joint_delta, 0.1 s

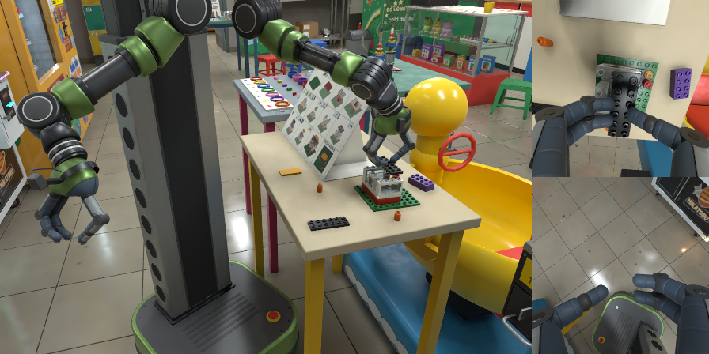R joints 94 -34 102 48 -81 33, 189 -381 120, 24 -34 -91, -86 -51 -4, 30, tips 0 -24 130, 12 23 131, -12 23 131. L joints 10 -12 88 -37 -55 -112, 389 332 97, 0 -1 -100, 47 88 -1, 14, tips 0 16 129, 12 -15 131, -12 -16 130. Torso joints 815. Base. Camera 861 -494 542, -67 58 -46, 67 74 -3

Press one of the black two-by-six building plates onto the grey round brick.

R500500500500500500501t500500500i500500500m500500500 L498505481489515504486t500489493i500509495m500509496 B500500500
